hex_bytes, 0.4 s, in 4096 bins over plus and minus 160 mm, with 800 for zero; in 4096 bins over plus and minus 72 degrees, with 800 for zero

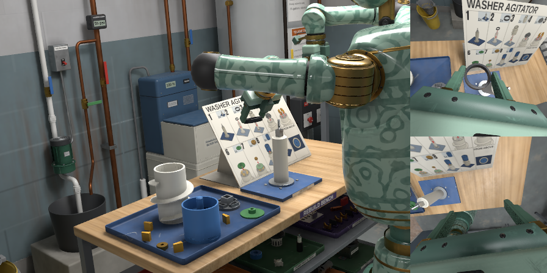R 363 295 1792, 0 100 0, 62 0 78, 110. L 120 361 1579, -26 74 63, 90 -4 43, 58. Base. Camera 613, -2 25 97, 100 8 0

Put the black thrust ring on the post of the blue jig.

8008008008008008000007ABB147406F38B7930901800800800
